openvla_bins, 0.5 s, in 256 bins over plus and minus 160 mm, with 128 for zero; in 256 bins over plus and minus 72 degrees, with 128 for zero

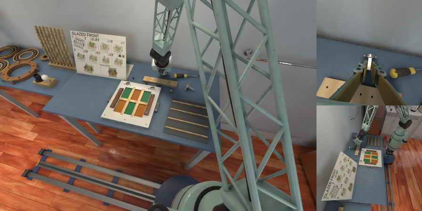R 44 -261 1018, 9 3 99, 98 15 -10, 15. Base. Camera 1581, 0 -57 -82

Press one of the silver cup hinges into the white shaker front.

129 106 89 127 129 130 12 128 128 128
